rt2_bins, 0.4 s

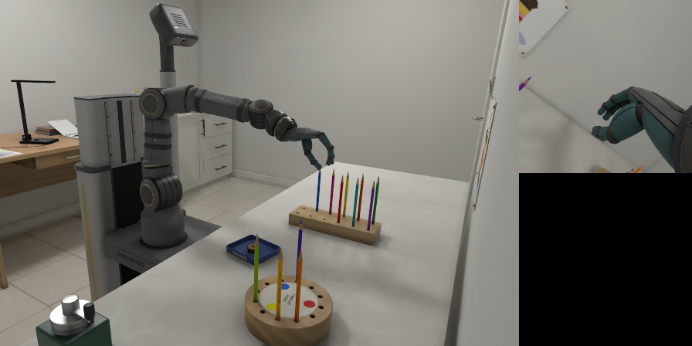R 543 93 1027, 54 -4 -84, 84 -10 54, 20, tips 12 23 104, 20 56 106, 6 56 105. Base. Camera 891 -728 1252, -52 80 -28, 83 55 3

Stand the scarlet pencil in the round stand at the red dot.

0 125 200 118 125 137 157 191 128 128 128 128 128 128 128 128 128 128 128 128
